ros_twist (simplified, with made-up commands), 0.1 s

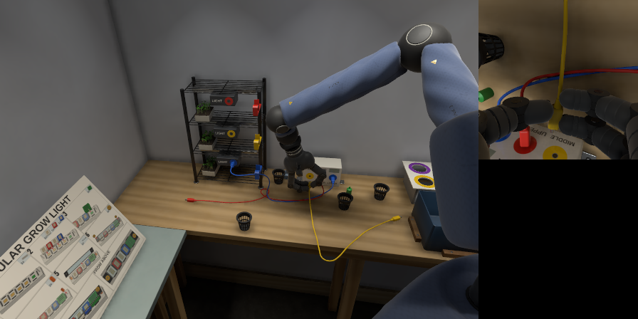R 765 -222 45, -11 -35 -93, 49 79 -36, 5, tips 0 -17 159, 15 10 159, -15 12 160. Base. Camera -54 334 820, 79 -27 -55, -35 -94 -5

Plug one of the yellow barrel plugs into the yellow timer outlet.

twist: {linear: {x: 0.074, y: -0.042, z: -0.011}, angular: {x: -0.01, y: 0.04, z: 0.35}}
gripper: {position: 0.000}
thumb: {thumb_x: 0.000, thumb_y: 0.036, thumb_z: -0.024}
index: {index_x: 0.000, index_y: -0.029, index_z: -0.016}
middle: {middle_x: 0.000, middle_y: -0.032, middle_z: -0.015}
cmd_vel: {linear: {x: 0.000, y: 0.000}, angular: {z: 0.00}}
